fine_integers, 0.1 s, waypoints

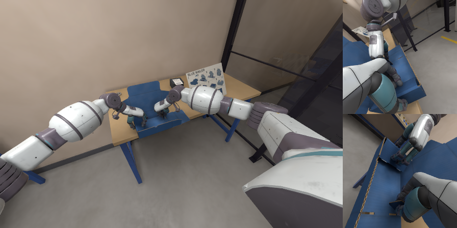R 765 -265 43, 26 -19 -95, 44 90 -6, 0, tips 19 48 152, 31 65 154, 5 65 153. L 718 -73 60, 0 4 -100, -8 100 4, 40, tips 22 -27 153, 30 -85 154, 6 -90 154. Base. Head -25 42. Camera 119 -35 664, 67 -31 -67, -42 -91 0
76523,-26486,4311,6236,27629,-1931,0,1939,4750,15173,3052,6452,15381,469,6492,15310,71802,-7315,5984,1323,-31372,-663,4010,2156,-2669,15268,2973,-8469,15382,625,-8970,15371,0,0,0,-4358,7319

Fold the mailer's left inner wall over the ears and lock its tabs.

76477,-26430,4018,6205,27715,-1940,0,2287,7758,13870,2894,4545,14483,583,5724,14935,71950,-6969,4771,1383,-31277,-2071,1895,2211,-3643,15148,2973,-8100,15332,627,-8603,15370,57,-23,0,-4275,7300
